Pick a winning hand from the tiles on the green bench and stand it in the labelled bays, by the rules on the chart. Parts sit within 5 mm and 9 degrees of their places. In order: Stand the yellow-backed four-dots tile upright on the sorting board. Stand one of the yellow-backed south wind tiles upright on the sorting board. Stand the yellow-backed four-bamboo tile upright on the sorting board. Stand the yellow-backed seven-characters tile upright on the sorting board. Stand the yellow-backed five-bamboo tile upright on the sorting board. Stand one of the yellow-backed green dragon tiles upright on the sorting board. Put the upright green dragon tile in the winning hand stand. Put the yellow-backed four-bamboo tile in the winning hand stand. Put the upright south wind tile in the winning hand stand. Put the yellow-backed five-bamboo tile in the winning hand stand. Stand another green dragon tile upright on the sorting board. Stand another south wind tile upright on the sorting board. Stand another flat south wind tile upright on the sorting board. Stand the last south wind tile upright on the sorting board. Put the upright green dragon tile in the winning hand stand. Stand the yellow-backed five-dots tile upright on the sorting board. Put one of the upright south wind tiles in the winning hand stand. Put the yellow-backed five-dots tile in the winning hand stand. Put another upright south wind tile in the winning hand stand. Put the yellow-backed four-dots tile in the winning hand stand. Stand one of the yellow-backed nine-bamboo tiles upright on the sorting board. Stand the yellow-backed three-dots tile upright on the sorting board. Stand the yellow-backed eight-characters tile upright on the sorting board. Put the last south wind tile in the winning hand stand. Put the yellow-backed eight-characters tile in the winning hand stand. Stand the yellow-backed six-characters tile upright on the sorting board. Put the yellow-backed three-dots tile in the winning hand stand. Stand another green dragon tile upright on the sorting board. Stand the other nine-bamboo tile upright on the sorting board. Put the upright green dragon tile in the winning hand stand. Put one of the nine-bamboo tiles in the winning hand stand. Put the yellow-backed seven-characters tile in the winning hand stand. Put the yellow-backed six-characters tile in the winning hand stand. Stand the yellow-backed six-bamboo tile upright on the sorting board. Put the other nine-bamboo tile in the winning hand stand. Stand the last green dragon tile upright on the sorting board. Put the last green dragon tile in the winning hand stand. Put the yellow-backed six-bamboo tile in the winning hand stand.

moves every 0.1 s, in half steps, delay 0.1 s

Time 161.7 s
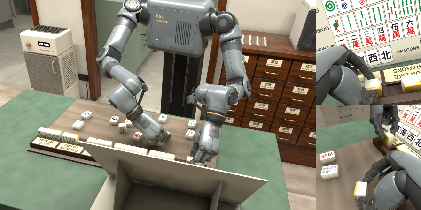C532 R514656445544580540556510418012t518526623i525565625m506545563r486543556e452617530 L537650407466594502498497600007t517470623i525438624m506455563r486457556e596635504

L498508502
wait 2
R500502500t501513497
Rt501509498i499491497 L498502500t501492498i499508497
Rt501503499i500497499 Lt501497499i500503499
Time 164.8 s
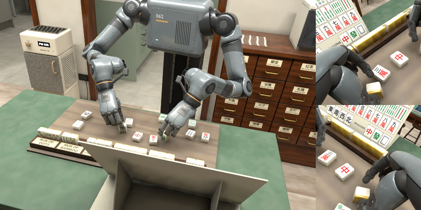C532 R473653457533594505502505400015t516524624i525568626m506544574r487541566e428625563 L517651445473594522552495585017t517477624i526430625m506456575r487460566e601639515

R500512500t500503500i499495500m500500501r500500501 L498510500t501496499i500503499m500500499
Ri500496500m500500501 Lt501493498i500506498m500500497r500500498
R500502500t500500499i500500499r500500501 L500504500t501488496i499510496r500500497
R500500500t501505498i500495497m500500498r500500498 L502500500500498500500t501489497m500500497
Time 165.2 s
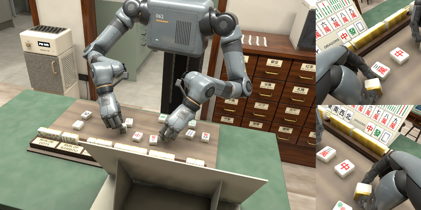C532 R473655457533594505502505400008t517528624i525562625m506544575r487540567e429626563 L516654445473594522552495585007t517470623i525436624m506456574r487460566e601640516

R500486500500504500500t501510497i499491497m500500497r500500497 L502486500500496500500i499510497m500500497r500500497
R498466498500508500500t501511497i499490497r500500497 L502468498500492500500m500500497r500500497
R478446484500514500500i499490497m500500497r500500497 L507446476500486500500m500500497
R454432469500520500500t502511498i499490497m500500497r500500497 L516434451500478500500t503489497i499510497m500500497r500500497
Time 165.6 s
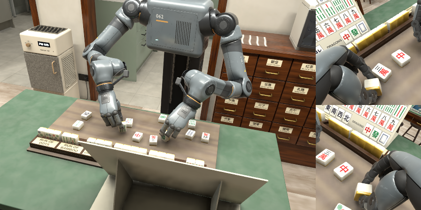C532 R473652456534594504499505400006t516530623i525561624m506544572r487541564e429626563 L517651445473594521549495587005t516469623i525437624m506456570r487460562e601640515

R434440453500526500500m500500497r500500497 L522442430500470500500
R423458445500532500500i499489497m500500497r500500497 L525460417500466500500m500500497r500499497
R420480442500536500500 L526480414500464500500
R420496444500534502500t503511497i499489496m500500497r500501497 L527496416498464500500m500500497
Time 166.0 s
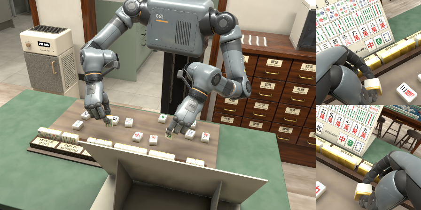C532 R459640447534594498479505402006t516530623i525562624m506544569r487541561e427621556 L521639430469594515530495595005t516468623i525437624m506456567r487460559e597636506

R428506450500530502500 L522506424498468500500m500499498r500499499
R440510458498524500500m500500497r500501498 L520512434498474498500
R456510469498516500500 L515510454498482498500
R473506481498510500500m500501498r500501499 L509506474500490500500
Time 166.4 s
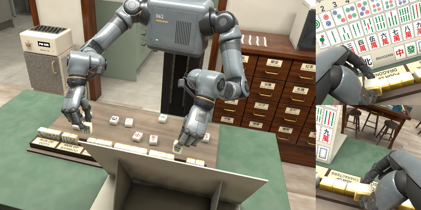C532 R443641435532594491458506409006t516530623i525561624m506544566r487542558e429617550 L526640413466594507506495600006t516468623i525437624m506455564r487458557e592633501

L504502489
R498500498 L502500498498498500500
R500500500
hold
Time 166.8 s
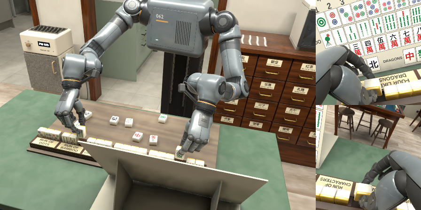C532 R440641433532594489454505411006t516530623i525561624m506545564r486543557e429617548 L527640409466594505502495600006t516468623i525437624m506455564r487458557e591632499

R500500502500502500500
R498502502503506495500 L500500502500496500500
R497504503504510489500 L501504504500492502500
R497514503 L501514504500492502500
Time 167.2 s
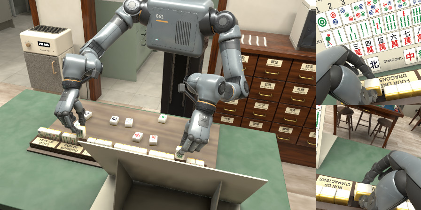C532 R440642433533594489452506412006t516530623i525561624m506545564r486543557e430617548 L527641409465594504500495600006t516468623i525437624m506455564r487458557e591633500

R498528502 L498524502
R496534501e500506508 L496532501
R494536501e498506509 L494534501
R496534501 L496532501
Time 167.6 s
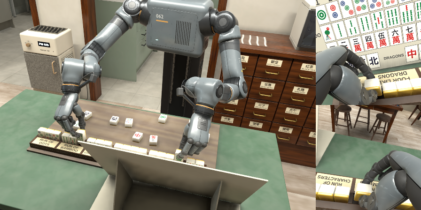C532 R439647433536593488450509414006t516530623i525561624m506545564r486543557e430619549 L527645410465593503497495600006t516468623i525437624m506455564r487458557e591634502

R500528500 L500528502
R500516502 L502518502
hold
hold
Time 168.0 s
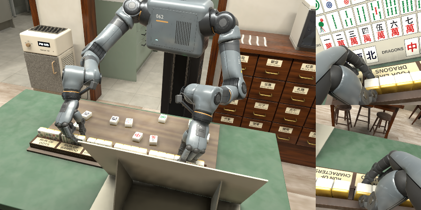C532 R439653433536593488450509414006t517530623i525561624m506545564r486543557e431620550 L527651410464593503497495600006t516468623i525437624m506455564r487458557e591636504

hold
R498502500t502508498i499492497 L500502500t502492498i499508497r500499500
Rt501503499i500497499 Lt501497499i500503499r500499500
Rt500499500i500501500 Lt500501500i500499500r500501500
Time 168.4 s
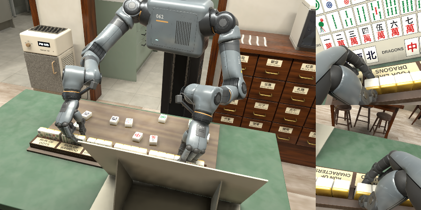C532 R439653433536593488450508414007t517530623i525561624m506545564r486543557e431620550 L527651410464593503497495600006t516468623i525437624m506455564r487458557e591636504

R500500500t500499500i500501500 Lt500502500i500499500r500501500
Rt500498500i500502500 L500500500t500502500i500499500
R500496500t500498500i500502500 L500496500t500503500i500498500
R500486500500498500500t500494500i501506500m500500502r500499501 L500480500500502498500t500507500i501494500m500500502r500500501
